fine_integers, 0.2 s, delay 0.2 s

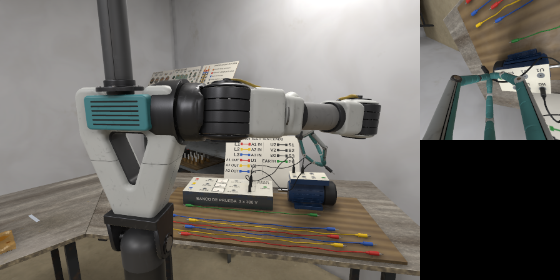R 620 -495 1136, 8 -50 -86, 75 60 -28, 0, tips 0 -5 198, 4 1 200, -5 2 200. Base. Camera -462 -307 1461, 94 26 -21, 26 -97 -3
62023,-49504,113569,11243,25487,-6341,0,0,-461,19809,448,135,20038,-520,167,19991,0,0,0

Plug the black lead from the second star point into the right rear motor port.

63837,-47688,117332,14782,23166,-3549,929,0,244,19601,-1054,-664,19335,885,-530,19389,0,8,0
